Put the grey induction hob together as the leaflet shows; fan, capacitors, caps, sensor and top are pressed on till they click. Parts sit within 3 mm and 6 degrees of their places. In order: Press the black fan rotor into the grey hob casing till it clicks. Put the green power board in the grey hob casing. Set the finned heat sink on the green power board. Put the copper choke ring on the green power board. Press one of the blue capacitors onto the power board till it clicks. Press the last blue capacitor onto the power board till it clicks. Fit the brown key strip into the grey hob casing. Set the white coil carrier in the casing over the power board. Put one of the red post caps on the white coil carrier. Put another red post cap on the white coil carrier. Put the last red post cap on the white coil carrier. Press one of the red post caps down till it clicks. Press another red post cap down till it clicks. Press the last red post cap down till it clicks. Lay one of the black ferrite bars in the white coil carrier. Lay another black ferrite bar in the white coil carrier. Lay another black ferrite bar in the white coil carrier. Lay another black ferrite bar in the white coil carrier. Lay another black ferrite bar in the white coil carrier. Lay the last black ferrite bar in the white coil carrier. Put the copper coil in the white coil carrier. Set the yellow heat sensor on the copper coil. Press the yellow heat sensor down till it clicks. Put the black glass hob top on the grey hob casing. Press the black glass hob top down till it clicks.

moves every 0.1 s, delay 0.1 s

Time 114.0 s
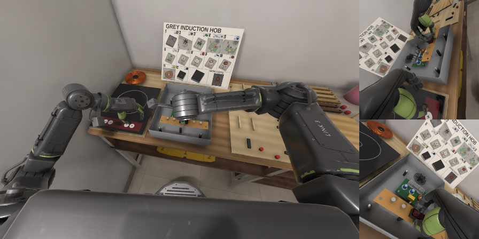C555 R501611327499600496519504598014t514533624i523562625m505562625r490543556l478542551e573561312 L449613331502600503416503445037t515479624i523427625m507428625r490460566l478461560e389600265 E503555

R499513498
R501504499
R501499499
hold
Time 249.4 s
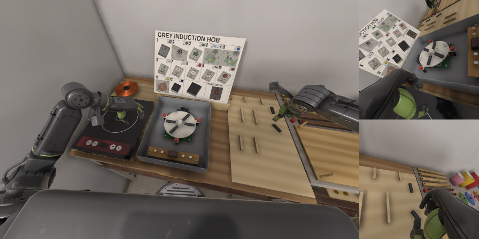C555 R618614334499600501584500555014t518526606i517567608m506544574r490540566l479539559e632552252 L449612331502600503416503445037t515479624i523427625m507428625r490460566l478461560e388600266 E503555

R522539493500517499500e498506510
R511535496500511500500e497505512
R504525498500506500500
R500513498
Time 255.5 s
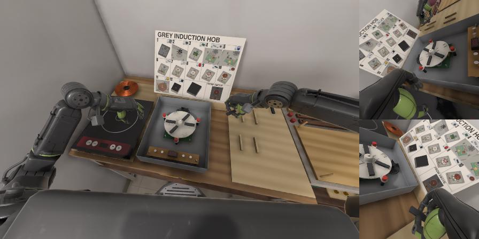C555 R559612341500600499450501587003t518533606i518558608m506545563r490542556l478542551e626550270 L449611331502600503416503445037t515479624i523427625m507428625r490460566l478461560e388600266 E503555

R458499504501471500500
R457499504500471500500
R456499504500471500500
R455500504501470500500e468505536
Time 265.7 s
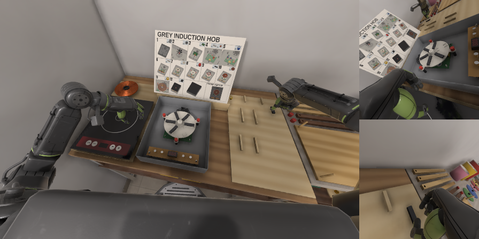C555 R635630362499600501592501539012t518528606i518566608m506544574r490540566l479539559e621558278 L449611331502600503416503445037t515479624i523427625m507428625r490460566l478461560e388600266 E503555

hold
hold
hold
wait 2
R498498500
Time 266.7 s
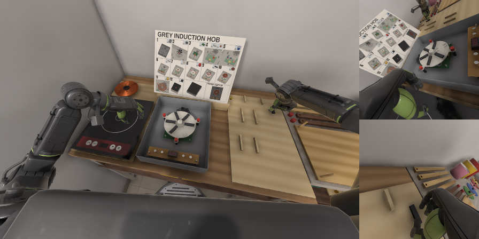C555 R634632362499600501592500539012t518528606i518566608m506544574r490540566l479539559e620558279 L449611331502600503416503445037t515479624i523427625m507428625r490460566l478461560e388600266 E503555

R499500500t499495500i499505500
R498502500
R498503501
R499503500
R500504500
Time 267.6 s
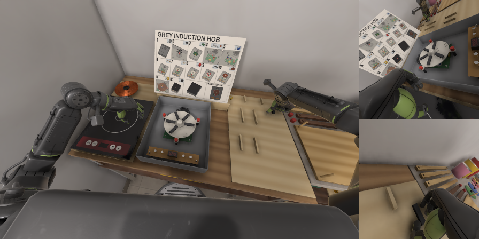C555 R634635363499600501592501538019t517523606i517571608m506544574r490540566l479539559e619560280 L449611331502600503416503445037t515479624i523427625m507428625r490460566l478461560e388600266 E503555

R499502499
R499498499
hold
hold
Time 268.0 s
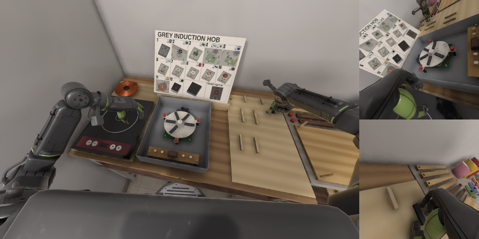C555 R634635363499600501592500538019t517523606i517571608m506544574r490540566l479539559e619560280 L449611331502600503416503445037t515479624i523427625m507428625r490460566l478461560e388600266 E503555

R500499499
hold
hold
Rt501505500i501495500
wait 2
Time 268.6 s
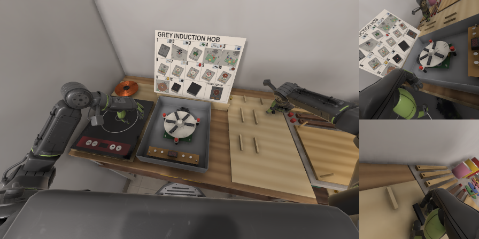C555 R634635363499600501592500538016t517525607i517569608m506544574r490540566l479539559e619560280 L449611331502600503416503445037t515479624i523427625m507428625r490460566l478461560e388600266 E503555

Rt500502500i500495500
Ri500495500
Rt499501500i500495500
Rt500503500i501495500
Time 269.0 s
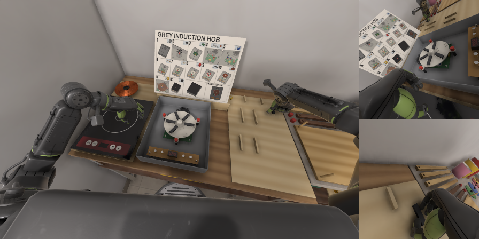C555 R634635363499600501592500538010t518528607i518563608m506544574r490540566l479539559e619560280 L449611331502600503416503445037t515479624i523427625m507428625r490460566l478461560e388600266 E503555

Rt500504500i501495500
Rt500504500i500495500
Rt500500499i500499499
Rt500502498i500498498m500500498r500500498l500501499
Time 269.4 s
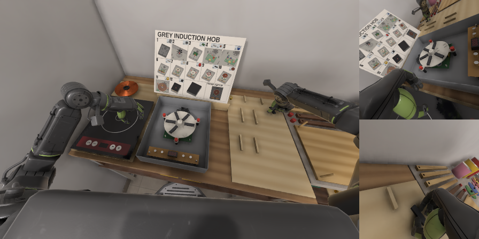C555 R634635363499600501592500538005t517531607i518559608m506544574r490540566l479539559e619560280 L449611331502600503416503445037t515479624i523427625m507428625r490460566l478461560e388600266 E503555

Rt501505497i501496497m500500497r500500497l501500497
R499494499t501505498m500500497
R499483499500499499500t501505498i501495498m500500497r500500497l501501497
R497471498500495499500t501505498i501494498m500500497r500500497l501500497
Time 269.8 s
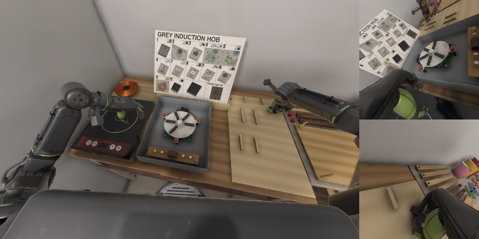C555 R634634363499600501592500539003t518533606i519558607m506544571r490540563l479539557e619560280 L449611331502600503416503445037t515479624i523427625m507428625r490460566l478461560e388600266 E503555

R490460496500487500500m500500497
R480458492500479501500m500500497r500500497l500500498
R469464489500474500500m500500497l500500498
R461474487500472500500
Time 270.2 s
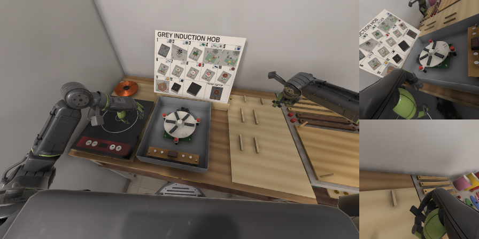C555 R626617360500600501578500563003t518533606i519558608m506544567r491540559l479539553e626553270 L449611331502600503416503445037t515479624i523427625m507428625r490460566l478461560e388600266 E503555

R457483486499472500500i501493497m500500497r499501498l500501498e509492481
R457490486499472501500e507494484
R458494487500472501500e505497487
R459497487500472501500m500501498r500501499l500501499
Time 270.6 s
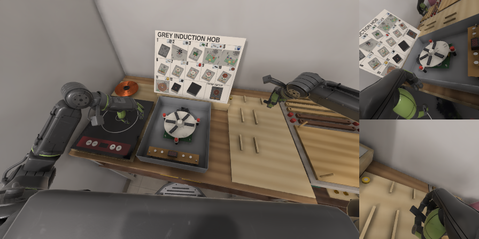C555 R608612354500600500545500589003t518533606i518558608m506544564r490541557l479540552e629551263 L449611331502600503416503445037t515479624i523427625m507428625r490460566l478461560e388600266 E503555

R460498487500471501500
R461499487499472500500
R461499488500472500500t500505497r500501499l500501500
R462499489500472501500
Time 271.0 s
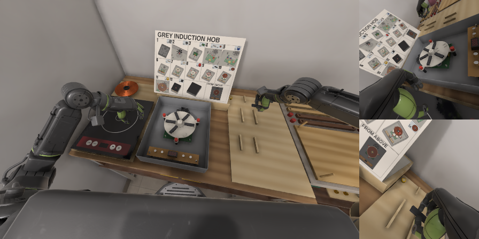C555 R591612349500600500504500600003t518533606i518558608m506545563r490542557l478541551e630551260 L449611331502600503416503445037t515479624i523427625m507428625r490460566l478461560e388600266 E503555

R463499489500472501500
R462499488500471500500
R462499488500471500500
R462499489499472500500e496497513
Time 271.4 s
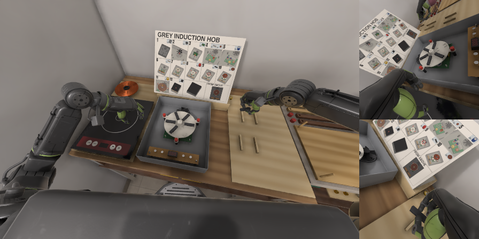C555 R577612345500600500467500594003t518533606i518558608m506545563r490542556l478542551e630552261 L449611331502600503416503445037t515479624i523427625m507428625r490460566l478461560e388600266 E503555

R462499489499472500500e495496516
R462499489500472501500
R462499489500472501500
R461498489500471500500
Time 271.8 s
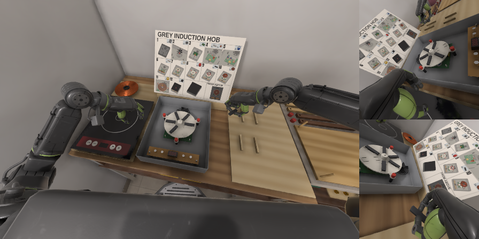C555 R560612341500600500432500573003t518533606i518558608m506545563r490542556l478542551e627551267 L449611331502600503416503445037t515479624i523427625m507428625r490460566l478461560e388600266 E503555

R460499488500471500500
R459499487500472500500
R458499487500472500500
R457500487500472501500e478502531
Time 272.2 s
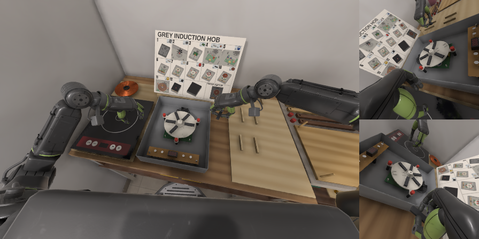C555 R543612336501600500407501538003t518533606i518558608m506545563r490542556l478542551e622552277 L449611331502600503416503445037t515479624i523427625m507428625r490460566l478461560e388600266 E503555

R455501486500472501500
R454501486501472500500
R452503484500471500500
R451507484500472501500
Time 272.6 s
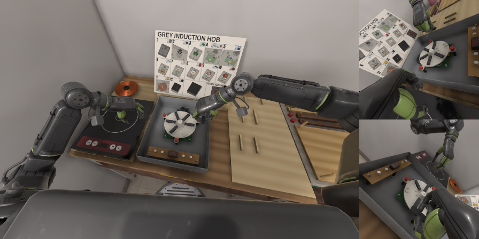C555 R521613329501600500400501490003t518533606i518558608m506545563r490542556l478542551e607555295 L449611331502600503416503445037t515479624i523427625m507428625r490460566l478461560e388600266 E503555

R453514485500475501500e458512530
R462519487500479501500
R478522491500486500500
R492520495501492500500
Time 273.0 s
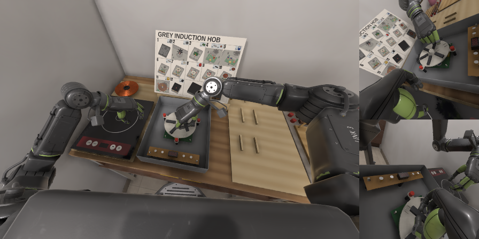C555 R505619324500600500408500462003t518533606i518558608m506545563r490542556l478542551e595559304 L449611331502600503417503445037t515479624i523427625m507428625r490460566l478461560e389600266 E503555

R499510498
hold
hold
hold
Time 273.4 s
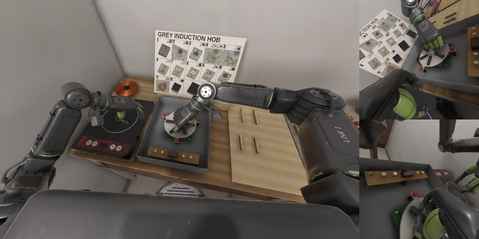C555 R504624324500600501409500458003t518533606i518558608m506545563r490542556l478542551e591563305 L449611331502600503416503445037t515479624i523427625m507428625r490460566l478461560e388600266 E503555

R501499500500500500500
hold
R500500499
R500502498
R500503498
